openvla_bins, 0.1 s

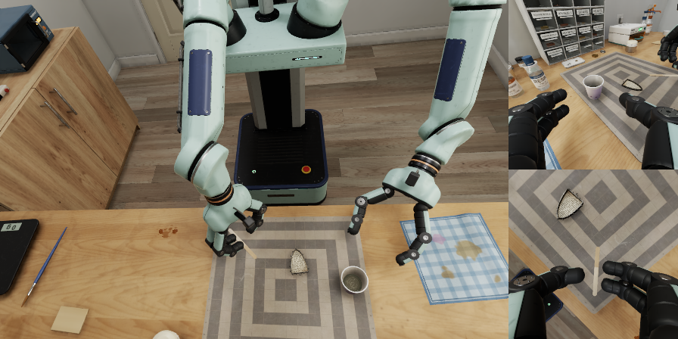R -26 167 736, 25 66 71, -74 60 -30, 26, tips 0 -25 158, 15 23 160, -15 24 160. L 275 157 655, -51 86 2, -76 -46 45, 89, tips 0 57 177, 15 -55 178, -15 -55 178. Camera 744, -14 -57 -81

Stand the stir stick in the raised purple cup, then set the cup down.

129 131 128 131 127 130 42 128 129 128 128 127 128 128 127 127 127 131 129 126 127 129 149 128 127 128 128 128 128 128 128 128
